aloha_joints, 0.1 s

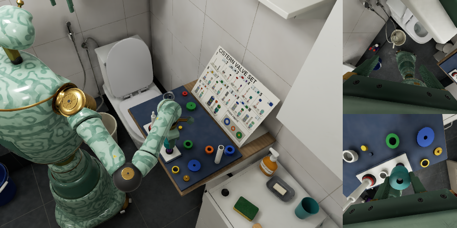R joints 121 120 -117 126 -142 118 9, 222 -512 123, 0 0 -100, -64 -77 0, 50. L joints 135 38 -113 84 162 -121 83, 478 246 392, 0 0 -100, 0 -100 0, 110. Torso joints 420. Base. Camera -319 -826 1115, 53 30 -79, 50 -87 1
[2.355, 0.668, -1.967, 1.461, 2.832, -2.116, 1.446, 1.00, 2.117, 2.089, -2.037, 2.193, -2.476, 2.054, 0.153, 0.45, 0.420, 0.000, 0.000, 0.000]

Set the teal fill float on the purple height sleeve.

[2.354, 0.668, -1.967, 1.462, 2.831, -2.116, 1.446, 1.00, 2.118, 2.095, -2.113, 2.178, -2.472, 1.959, 0.199, 0.43, 0.420, 0.000, 0.000, 0.001]
